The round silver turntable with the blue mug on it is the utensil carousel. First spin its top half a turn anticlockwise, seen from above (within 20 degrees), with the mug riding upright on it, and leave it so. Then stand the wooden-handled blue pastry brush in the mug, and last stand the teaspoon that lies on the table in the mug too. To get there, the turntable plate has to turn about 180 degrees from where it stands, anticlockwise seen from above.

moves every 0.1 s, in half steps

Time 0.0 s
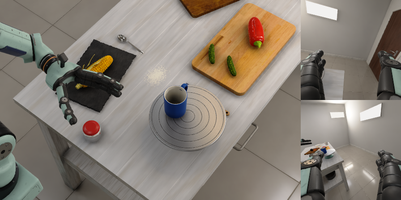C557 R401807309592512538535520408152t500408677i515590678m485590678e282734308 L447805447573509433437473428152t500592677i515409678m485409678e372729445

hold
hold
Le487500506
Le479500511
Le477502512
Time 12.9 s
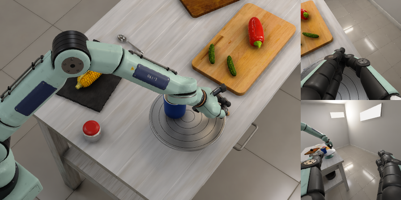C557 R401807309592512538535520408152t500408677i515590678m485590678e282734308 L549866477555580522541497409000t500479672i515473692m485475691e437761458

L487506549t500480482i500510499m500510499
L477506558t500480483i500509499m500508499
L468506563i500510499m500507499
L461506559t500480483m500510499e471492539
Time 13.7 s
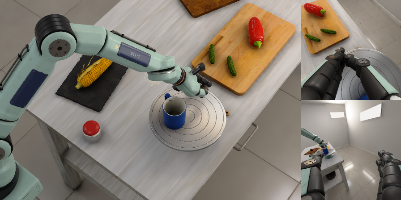C557 R401807309592512538535520408152t500408677i515590678m485590678e282734308 L534866496556580522541496409000t500479672i515472692m485473692e426756468

L434506522m500511499
L429506515
L429506507t500480483
L430506498
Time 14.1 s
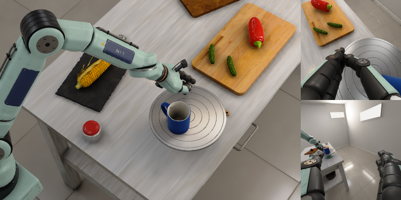C557 R401807309592512538535520408152t500408677i515590678m485590678e282734308 L518866500556580522541496409000t500479672i515472692m485473692e418750466

L445506493
L465506491i500510498
L478508491i500510498m500510499
L480508492i500511498
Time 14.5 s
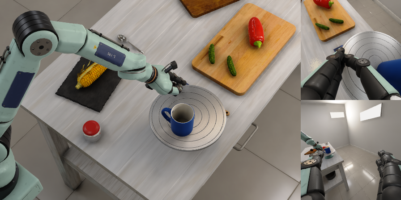C557 R401807309592512538535520408152t500408677i515590678m485590678e281734308 L511866498556580522541496409000t500479672i515472692m485473692e415746461

L478508491t500481484i500511497m500512498
L478508491m500514498
L480508490t500481483m500516498
L478508484t500482484i500503499m500518497
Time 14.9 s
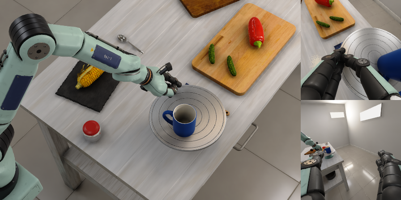C557 R401807309592512537535520408152t500408677i515590678m485590678e281734308 L507866496556580522541496409000t500478671i515474690m485472692e415744457

L473508482t500483485i500505499m500518497
L472508480t500482485i500505500m500522497
L474508479t500483486i500506500
L475508475i500505500m500522495
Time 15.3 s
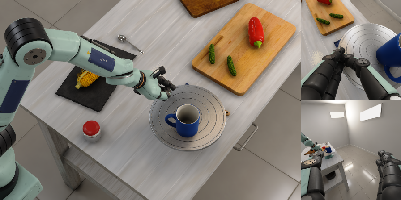C557 R401807309592512538535520408152t500408677i515590678m485590678e281734308 L501866493556580522541497409000t500478671i515473691m485473692e413742452

L471508470i500505500m500526494
L471508463498502501500t500483487m500527493e487488481
L472508461t500483487i500505500m500525493e486488484
L475506456t500482486m500526493e489490479
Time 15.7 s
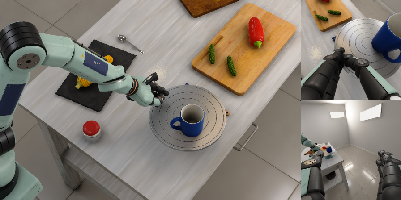C557 R401807309592512538535520408152t500408677i515590678m485590678e282734308 L495866486556580522541497409000t500477671i515470692m485476690e411739446

L477506451t500483486i500504500m500515498e489490474
L480506446i500506500m500509500e491492467
L482506441t500484486i500507499m500505500e494492458
L485506442t500482484i500509499m500505500e497494454
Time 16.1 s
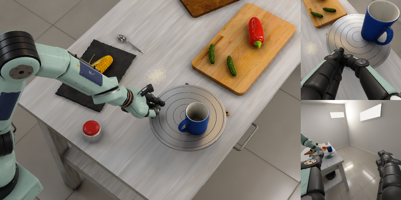C557 R401807309592512537535520408152t500408677i515590678m485590678e282734308 L492866475556580522540497408000t500477672i515471692m485471692e409737438

L489506449t500481484i500507499m500516498e499498460
L494506462t500478482i500505499m500514498
L498506475t500483487m500516497
L500500487t500481485i500506499m500514497
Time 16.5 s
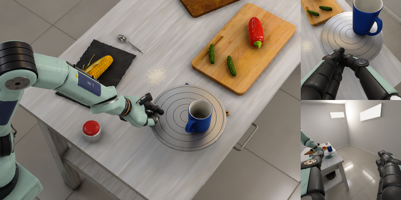C557 R401807309592512538535520408152t500408677i515590678m485590678e282734308 L491866468556580522540497409000t500477672i515472691m485471692e409736430

L498488494i500506500m500513497
L492476496t500481486m500512497
L484470495t500479484m500511497
L478470491t500485488i500507500m500505499
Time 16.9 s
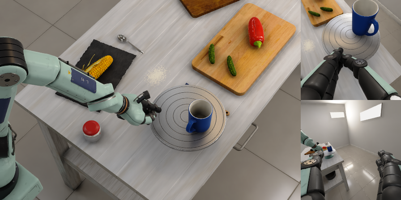C557 R401807309592512538535520408152t500408677i515590678m485590678e282734308 L490862467556580521540496409000t500474671i515467692m485472691e403734430

L476472491m500507499
L472472491t500487489i500510499e456486481
L469474489t500485488i500510498
L466474488t500482485i500511498m500507500
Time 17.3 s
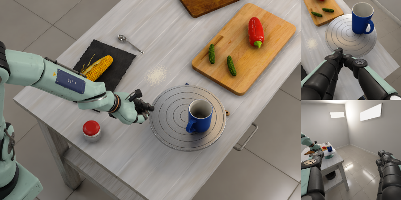C557 R401807309592512538535520408152t500408677i515590678m485590678e282734308 L483855464556580521540496409000t500475671i515466692m485472691e394731428

L469476489t500486489i500511498m500507500
L474480492t500484488i500512497m500507500
L481486494m500507500
Lt500487490i500509497m500507500
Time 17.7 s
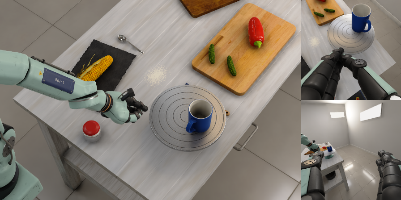C557 R401807309592512538535520408152t500408677i515590678m485590678e282734308 L478852462556580521540496409000t500473671i515469691m485467692e385729427

Lt500487489i500508498m500508500
Lt500486489i500511498
Lt500483486i500509499m500510499
Lt500486490i500506499m500508498
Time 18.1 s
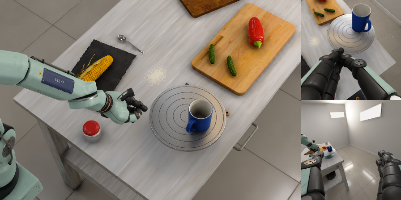C557 R401807309592512538535520408152t500408677i515590678m485590678e282734308 L478852462556580521540496409000t500473671i515470690m485467692e385729427

Lt500501501i500499500m500499499
Lt500537517i500476500m500482499
Lt500580519i500454495m500455495
Lt500613504i500450492m500443489
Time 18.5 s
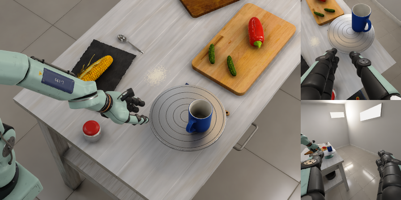C557 R401807309592512538535520408152t500408677i515590678m485590678e282734308 L478852462556580521540496409035t500506687i515447690m485450691e385729427

Li500459488m500461489
Lt500545488i500478491m500479492
Lt500519492i500493497m500489495
Lt500509495i500495497
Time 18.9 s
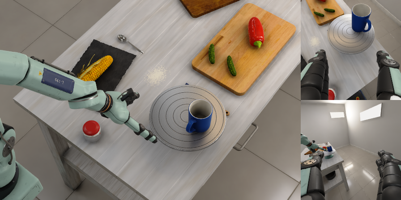C557 R401807309592512538535520408152t500408677i515590678m485590678e282734308 L478852462556580521540496409152t500591678i515414682m485412681e385729427

Lt500503498i500496496m500496496
L503498508502504499500t500496500i500499496m500502497
L505496515502510499500t500491501i500504497m500507498
L510496522502512499500t500489500i500507497m500508498
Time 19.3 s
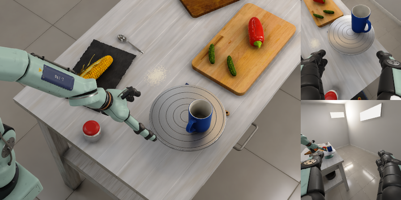C557 R401807309592512538535521408152t500408677i515590678m485590678e282734308 L479851464556580520537497407151t500588677i515415679m485415679e385729429

L510498522501512497500t500490500i500508499m500509499
L510498522501512497500t500492499i500509499m500509499
L510496522504512499500t500493500i500510500m500510500e496502539
L508496523504512499500t500494500i500510500m500511500e500502532
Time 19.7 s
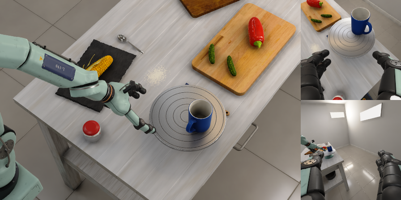C557 R401807309592512538535520408152t500408677i515590678m485590678e282734308 L481851469559579516528498404125t500575677i515428678m485428678e384729439

L508496525503512497500t500494500i500511500m500511500e503502520
L510498522501512497500t500493499i500511500m500512500e507502508
L507498521502512499500t500493499i500511500m500511500e511504501
L507498521502512499500t500492500i500511500m500511500e512502504
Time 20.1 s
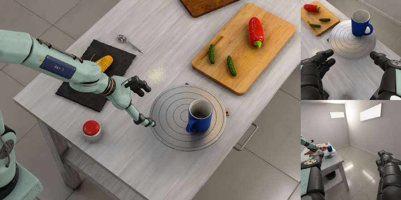C557 R401807309592512538535520408152t500408677i515590678m485590678e282734308 L482850473561578512521499402105t500568677i515440678m485440678e385730442

L505500521502510499500t500492500i500511500m500511500e509502509
L507500521502510499500t500491500i500512498m500512497e510504511
L507498521502512499500t500491500i500512493m500512492e509504509
L513498532504518499500t500491500i500512488m500512487e517506520
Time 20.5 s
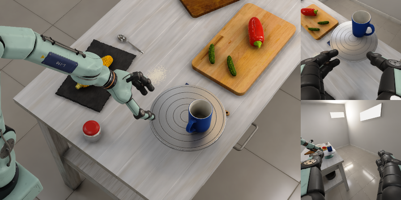C557 R401807309592512538535520408152t500408677i515590678m485590678e282734308 L484850478562578507511501401076t500556677i515457674m485458673e387730444

L518500555506528498500t500491500i500510484m500510485e530512539
L525504570505536496500t500491496i500510489m500510490e536520558
L525506576505538496500t500490491i500503494m500504495e532526571
L527508573507538496500t500489487i500503499m500503499
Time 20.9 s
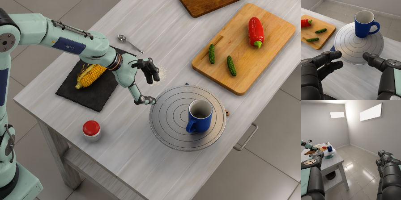C557 R401807309592512538535520408152t500408677i515590678m485590678e282734308 L488851490564577496489504401056t500545673i515467661m485468660e394734455

L526510571507538496500t500489486i500503500m500503500
L527514569507538496500t500490491i500503500e504544606
L527516569507536496500t500496500i500502499m500502499e497552611
L529516568507536496500t500497503i500507498m500506498
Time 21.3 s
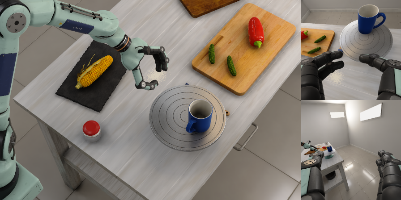C557 R401807309592512538535520408152t500408677i515590678m485590678e282734308 L494854506563576481460510409040t500533661i515470660m485471660e395743477

L529518562507536496500t500503499i500501500m500500499
L530524558507536496500t500500496m500499500
L530528553507538496500t500497496i500498500m500498500
L529532549507538496500t500497499i500498500m500499501
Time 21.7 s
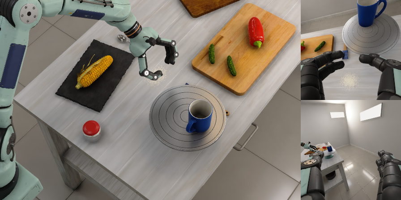C557 R401807309592512538535520408152t500408677i515590678m485590678e282734308 L500859517557575468436516424038t500532658i515471660m485471659e397758495

L531536542507536496500i500499500
L531540536507536496500
L533542529507536496500
L533544523509536497500
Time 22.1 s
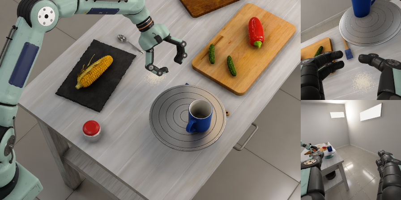C557 R401807309592512538535520408152t500408677i515590678m485590678e282734308 L506868525549576457419521445038t500531659i515471660m485471660e404776507

L532548515509538497500
L533550504507536496500
L531552498507534496500
L526542496505528496500
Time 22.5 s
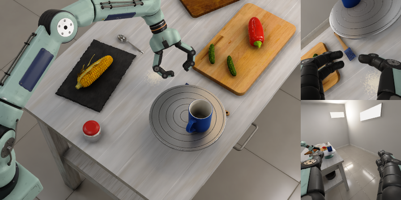C557 R401807309592512538535520408152t500408677i515590678m485590678e282734308 L512878525538577449408525469038t500531659i515471660m485471660e415795512

L517530494504518499500
L509516495504508499500
hold
L500500500
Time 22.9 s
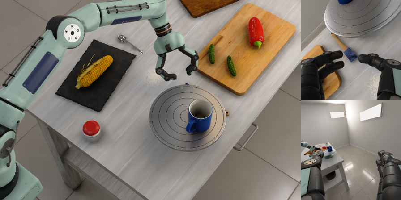C557 R401807309592512538535520408152t500408677i515590678m485590678e282734308 L514881524536578448407527475038t500531659i515471660m485471660e420802511

L500500500500500500500
hold
hold
L506502494
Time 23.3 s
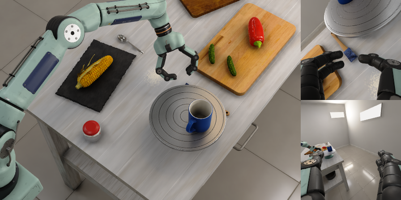C557 R401807309592512538535520408152t500408677i515590678m485590678e282734308 L514882524536578448407527475038t500531659i515471660m485471660e420802511

L515508487
L526518477
L534524470500502500500
L539524466
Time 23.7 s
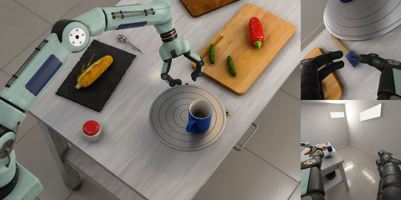C557 R401807309592512538535520408152t500408677i515590678m485590678e282734308 L520885519535578448407526476038t500531659i515471660m485471660e423804510

L539526464
L537526466
L533528468
L529528473
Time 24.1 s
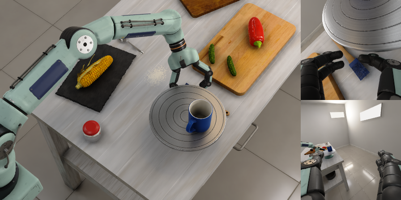C557 R401807309592512537535520408152t500408677i515590678m485590678e282734308 L526891513535578447406526476038t500531659i515471660m485471660e429810507

L525526481
L520524485
L515522487
L509518491
